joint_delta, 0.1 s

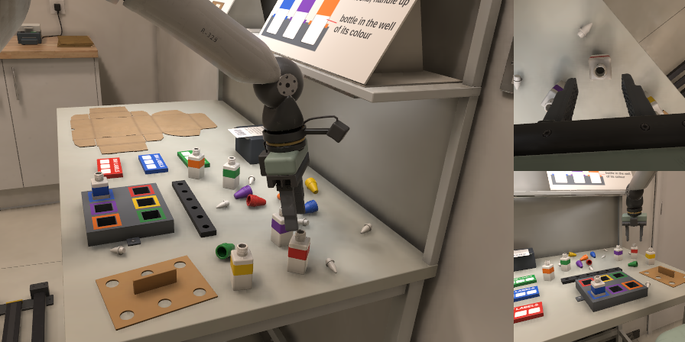R joints 10 33 2 92 -9 46 36, 624 -111 105, 15 -13 -98, -63 -78 0, 52. Torso joints 466. Base. Camera 292 -695 465, 37 84 -39, 92 -38 5

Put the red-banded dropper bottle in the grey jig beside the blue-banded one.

R501507497497499491501500 B500500500
